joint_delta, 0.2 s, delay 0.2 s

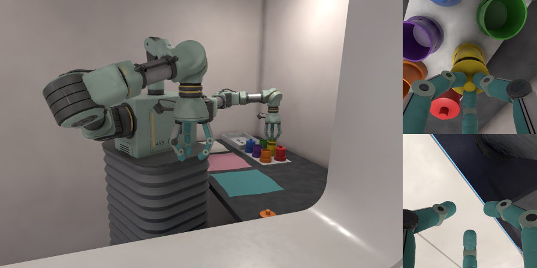R joints 111 34 -77 115 -111 131 129, 382 -131 1169, 0 0 -100, 0 100 0, 39, tips 0 -28 146, 24 14 146, -24 14 146. L joints 89 124 -86 79 -127 111 46, 48 760 991, 2 3 -100, -59 81 1, 10, tips 0 13 146, 12 -7 147, -11 -6 146. Torso joints 382. Base. Camera 919 -583 1396, -72 65 -24, 67 74 1

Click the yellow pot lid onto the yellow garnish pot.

Rt500500500i500500500m500500500 L511500484500501489505490t500488494i484510490m514508491 B500500500
